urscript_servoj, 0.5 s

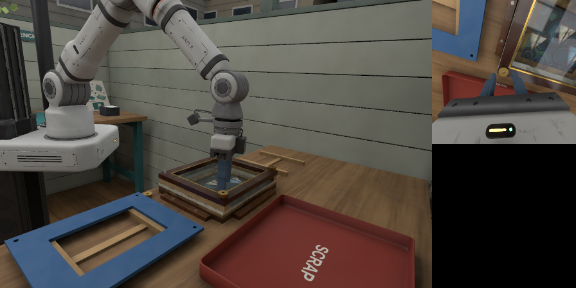R joints 34 43 90 0 46 168, 556 -331 109, 0 0 -100, 37 93 0, 36. Torso joints 521. Base. Camera 466 -892 351, 11 96 -26, 99 -10 5
servoj([0.5899, 0.7486, 1.5780, 0.0024, 0.8111, 2.9278])
rq_move(172)
set_torso([0.521])
set_base([0.000, 0.000, 0.0000])

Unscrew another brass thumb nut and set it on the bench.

servoj([0.5903, 0.7952, 1.5827, 0.0025, 0.7594, 2.9255])
set_base([0.000, 0.000, 0.0005])
